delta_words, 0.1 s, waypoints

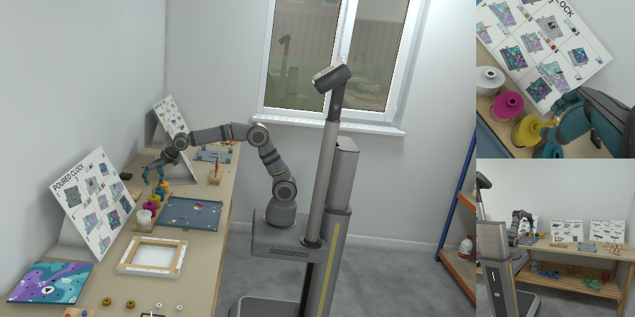R -295 676 1478, 0 100 0, -100 0 -4, 33, tips 13 17 104, 17 62 106, 4 62 105. Base. Camera 1625, 3 34 94, 100 -9 0

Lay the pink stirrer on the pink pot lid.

R right 8 up 31 away 10 cw 1 open 1t500500500i500500500m500500500 B500499500
